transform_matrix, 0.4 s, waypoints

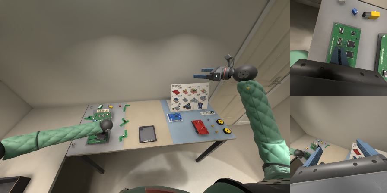R 673 -435 532, 74 58 -34, 61 -79 -1, 110. L 554 336 41, 1 54 -84, 100 -2 0, 5. Base. Camera 139 -14 842, 74 -8 -67, -11 -99 0
right matrix: 0.276 0.613 0.740 0.673 0.201 -0.790 0.579 -0.435 0.940 -0.011 -0.341 0.532; gripper: 0.110
left matrix: 0.012 1.000 0.012 0.554 0.841 -0.016 0.541 0.336 0.541 0.003 -0.841 0.041; gripper: 0.005
base: 0.000 0.000 0.000

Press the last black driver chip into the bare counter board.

right matrix: 0.278 0.613 0.740 0.675 0.202 -0.790 0.579 -0.434 0.939 -0.012 -0.343 0.532
left matrix: 0.015 1.000 0.008 0.553 0.847 -0.017 0.532 0.338 0.532 -0.001 -0.847 0.033; gripper: 0.000
